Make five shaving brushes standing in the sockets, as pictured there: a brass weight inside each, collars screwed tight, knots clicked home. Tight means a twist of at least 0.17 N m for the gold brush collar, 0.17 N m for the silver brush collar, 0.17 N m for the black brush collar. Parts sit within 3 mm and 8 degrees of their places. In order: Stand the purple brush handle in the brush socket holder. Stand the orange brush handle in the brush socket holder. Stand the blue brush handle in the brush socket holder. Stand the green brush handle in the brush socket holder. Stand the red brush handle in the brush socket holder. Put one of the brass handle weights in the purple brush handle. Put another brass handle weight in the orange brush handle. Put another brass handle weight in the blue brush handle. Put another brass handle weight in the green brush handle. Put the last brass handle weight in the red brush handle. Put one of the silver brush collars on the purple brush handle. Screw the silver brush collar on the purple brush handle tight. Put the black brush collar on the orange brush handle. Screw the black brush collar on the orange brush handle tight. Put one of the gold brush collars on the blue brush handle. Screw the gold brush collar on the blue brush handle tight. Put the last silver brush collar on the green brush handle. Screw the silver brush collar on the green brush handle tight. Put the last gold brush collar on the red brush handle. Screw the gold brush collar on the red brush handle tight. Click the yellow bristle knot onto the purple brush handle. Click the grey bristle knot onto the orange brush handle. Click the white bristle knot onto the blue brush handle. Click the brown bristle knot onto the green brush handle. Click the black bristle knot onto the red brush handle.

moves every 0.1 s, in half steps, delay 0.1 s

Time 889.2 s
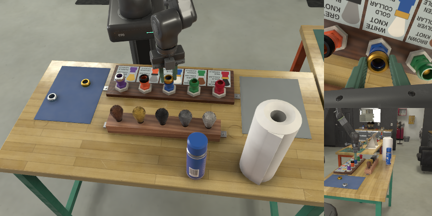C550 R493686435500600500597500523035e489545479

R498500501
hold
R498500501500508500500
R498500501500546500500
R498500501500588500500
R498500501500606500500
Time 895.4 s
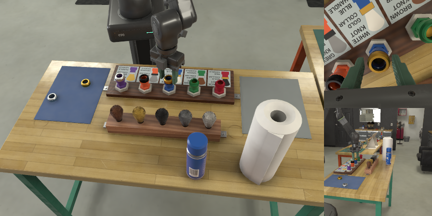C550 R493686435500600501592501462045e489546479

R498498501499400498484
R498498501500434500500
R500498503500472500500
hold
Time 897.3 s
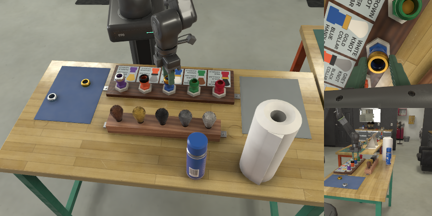C550 R494686435500600500521500402035e489546479

R497500503500608500500
R497500503501608502500
R497500503501608502500
R497500503501608502500
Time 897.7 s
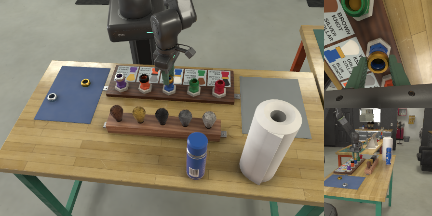C550 R494686435501600500442500419035e489546479

R497500503501608502500
R497500503501608502500
R497500503500608500500
R497500503500608500500
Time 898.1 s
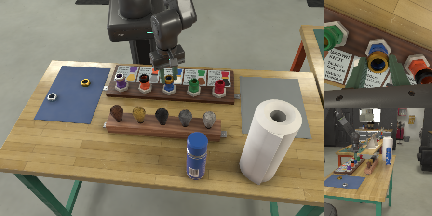C550 R493686435501600500401501488035e489546479

R498500504501608502500
R498500504501608502500
R498500504500610500500
R498500504500610500500
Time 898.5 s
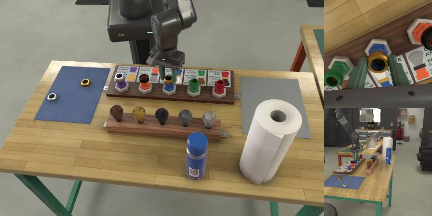C550 R493686435500600500417500556035e489546479

R498500504500608500500
R498500504502608499500
R498500504502608499500
R500500503503608500500
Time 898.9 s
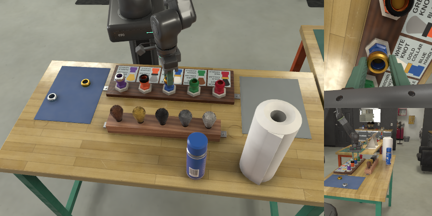C550 R493686435501600499486501599035e489546479

R500500503501608502500
R500500503500608500500
R500500503500602500510
R498500501500564500500
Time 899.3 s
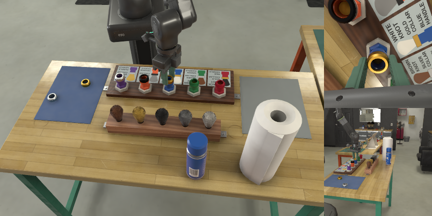C550 R493686435500600500570501572035e489546479

hold
hold
hold
hold
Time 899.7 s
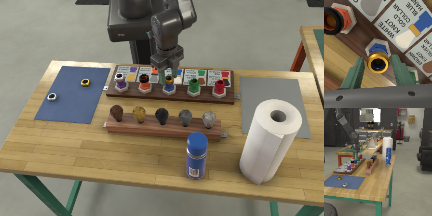C550 R493687435500600500576501565045e489546479

R500498503500492500500
R500498503500454500500
R498498501500414500500
R498498501500396500500
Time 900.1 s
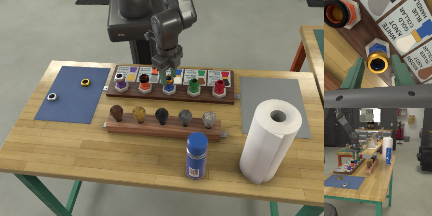C550 R493686435500600500550500587045e489546479

R498498501500394500500
R498498501502392499500
R498498501502392499500
R500500503500392500500
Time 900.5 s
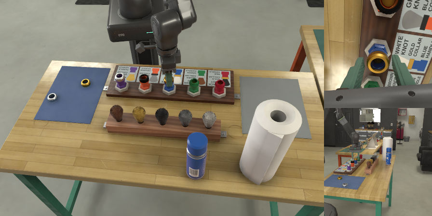C550 R493686435500600500470500595045e489546479

R500500503500392500500
R498498501500392500500
R498498501499394498500
R500498503500394500500
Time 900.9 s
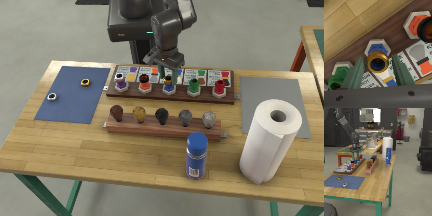C550 R493686435500600500410500543045e489546479

R498498501500392500500
R498498501500392500500
R498500501500392500500
R500500503500392500500
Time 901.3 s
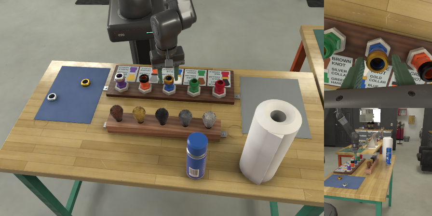C550 R493686435500600500404500473045e489546479

R500498503500392500500
R498498501500392500500
R498498501500392500500
R498498501500392500500
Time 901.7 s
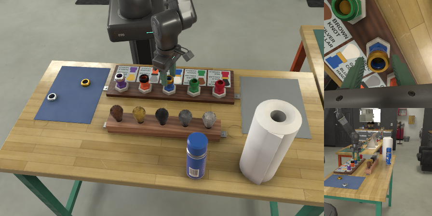C550 R493686435500600501464501407045e489546478

R498498501499392498500
R498498501499394498500
R498500501500394500500
R500500503500392500500
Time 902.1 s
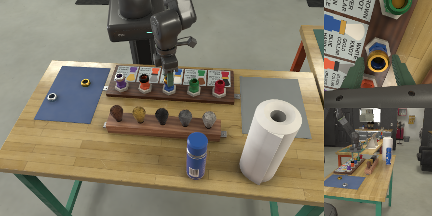C550 R493686435500600500544500410045e489546478

R500498503500392500500
R498498501498392501500
R498498501499392498500
R498498501500392500500
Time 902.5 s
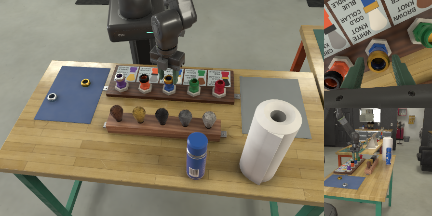C550 R493686435500600500596500471045e489546479

R498498501500400500484
R500500503500436500500
R498500501500474500500
R498498501500492500500
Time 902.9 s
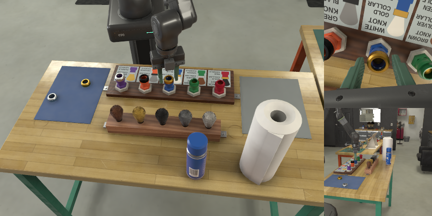C550 R493686435500600500598500521045e489546479

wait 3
R500498503500500500492
hold
hold
R498498501499544498500
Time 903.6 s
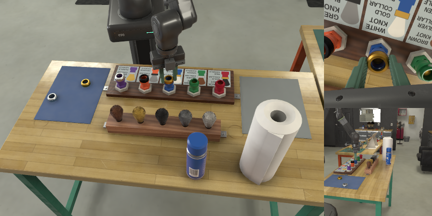C550 R493686435499600500598500522035e489546479

R498498501499590498500
R498498501500604500500
R498498501500604500500
R498498501500604500500
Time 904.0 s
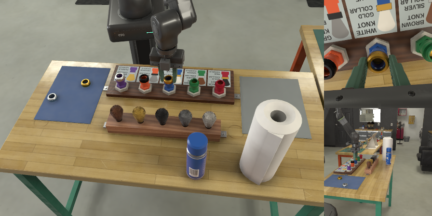C550 R493686435500600500592500460035e489546478

R498498501500606500500
R498498501500606500500
R498498501498604501500
R498498501498604501500
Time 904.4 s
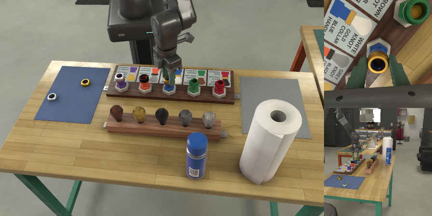C550 R493686435500600501535500406035e489546478

R498498501500606500500
R498498501500606500500
R498498501500604500500
R497498503500604500500
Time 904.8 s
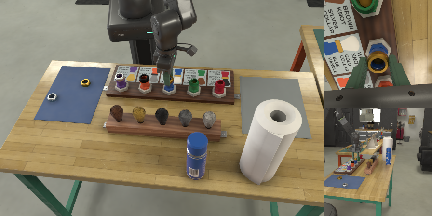C550 R493686435500600500457501410035e489546478

R497500503500606500500
R497500503501606502500
R497498503501604502500
R497498503500604503500
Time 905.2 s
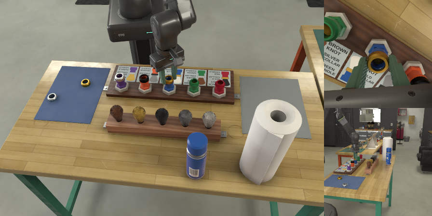C550 R493687435501600500405501468035e489546478

R497498503500604503500
R497498503500604500500
R497498503500606500500
R497498503501606502500
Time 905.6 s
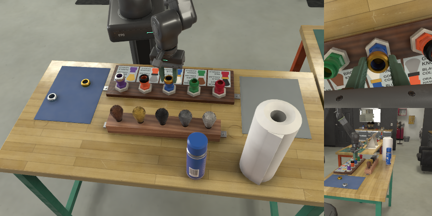C550 R493687435501600500411501546035e489546478

R497500503501604502500
R497500503500604500500
R497498503500606500500
R498498504501606502500
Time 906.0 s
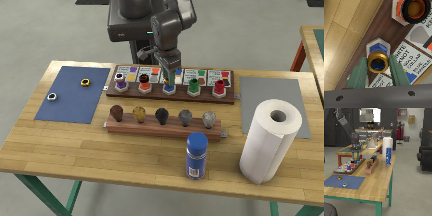C550 R493687435501600500462500592035e489546478

R498498504501602502500
R498498504500590500500
R498498504500576500500
R497498503502564499500
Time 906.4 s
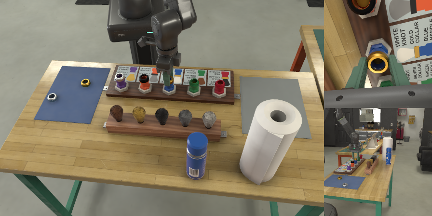C550 R493687435500600499541501591036e489546479

R498498501502552499500
R498498501500532500500
hold
hold
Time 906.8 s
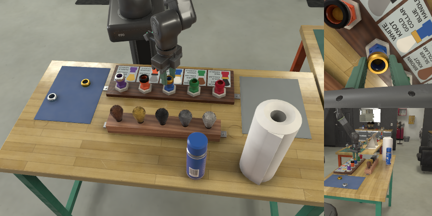C550 R493687435500600500566500575035e489546478

R500498500500502500510
hold
hold
hold
R498500501500494500500
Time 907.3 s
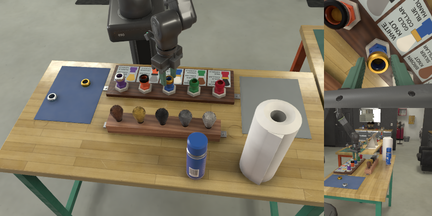C550 R493687435500600500567500574045e489546478

R498500504500462500500
R500498503500428500500
R498498501499412498500
R498498501499410498500
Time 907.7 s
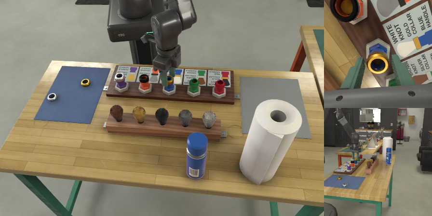C550 R493687435500600500535500594045e489546478

R498498501500410500500
R500498503500416500484
R500500503500444500500
R498500501500476500500
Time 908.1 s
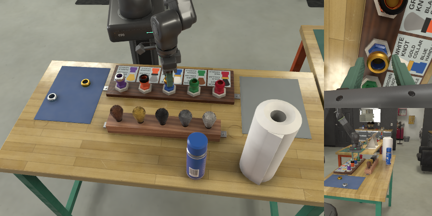C550 R493687435500600500478500597045e489546478

hold
hold
R498498501500500500493
R498498501500500500504
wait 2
R500500503500538500500
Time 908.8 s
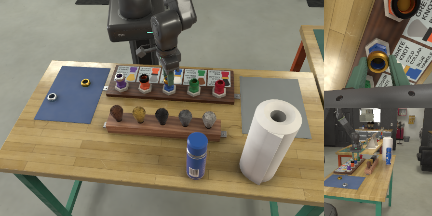C550 R493687435500600500467500594035e489546478

R500500503500570500500
R497500503498552501500
R497498503500524500490
R498498504500508500490
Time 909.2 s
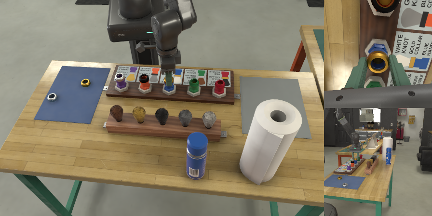C550 R493687435500600500499500600036e489546478

hold
hold
hold
R497498503500502500515
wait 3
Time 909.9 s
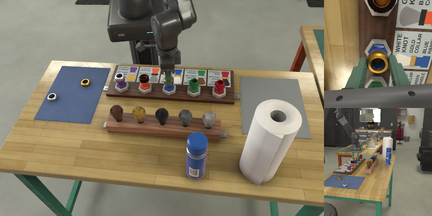C550 R493687435500600500500500600035e489546478

hold
hold
R498488501
R493466501500498500500
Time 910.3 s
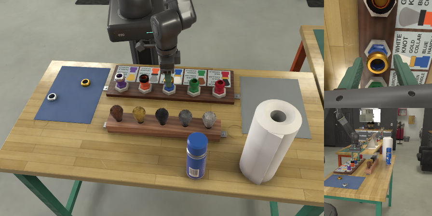C550 R493687435500600500501500600050e489546478

R476456502500490500500
R452464502500480500500
R428480501500472500500
R409494501500466500500
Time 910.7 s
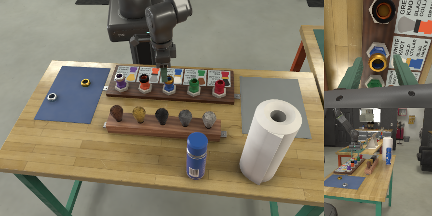C550 R486679435500600500490500600050e481540483

R401502500500464500500
R396506501500464500500
R396506501498462501500
R398506503498462501500
